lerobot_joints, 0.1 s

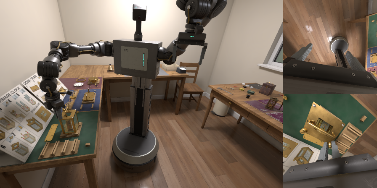R joints 96 24 -111 66 -75 13 148, 633 -275 151, 0 1 -100, 26 97 1, 13. L joints -16 146 35 103 -80 53 135, 425 375 513, 0 0 -100, 0 -100 0, 110. Torso joints 777. Base. Camera 1092 357 647, -85 -25 -46, -31 95 5
{"right_j1.pos": 95.8, "right_j2.pos": 23.7, "right_j3.pos": -111.0, "right_j4.pos": 65.6, "right_j5.pos": -74.7, "right_j6.pos": 13.1, "right_j7.pos": 147.7, "right_grip.pos": 12, "left_j1.pos": -15.7, "left_j2.pos": 146.4, "left_j3.pos": 34.8, "left_j4.pos": 103.4, "left_j5.pos": -79.8, "left_j6.pos": 53.1, "left_j7.pos": 134.6, "left_grip.pos": 100, "t1.pos": 776.9, "forward.pos": 0.0, "left.pos": 0.0, "turn_left.pos": 0.0}

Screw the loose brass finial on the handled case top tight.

{"right_j1.pos": 94.9, "right_j2.pos": 23.8, "right_j3.pos": -109.0, "right_j4.pos": 64.7, "right_j5.pos": -76.1, "right_j6.pos": 12.2, "right_j7.pos": 155.2, "right_grip.pos": 25, "left_j1.pos": -15.7, "left_j2.pos": 146.4, "left_j3.pos": 34.8, "left_j4.pos": 103.4, "left_j5.pos": -79.8, "left_j6.pos": 53.0, "left_j7.pos": 134.6, "left_grip.pos": 100, "t1.pos": 777.1, "forward.pos": 0.0, "left.pos": 0.0, "turn_left.pos": 0.0}
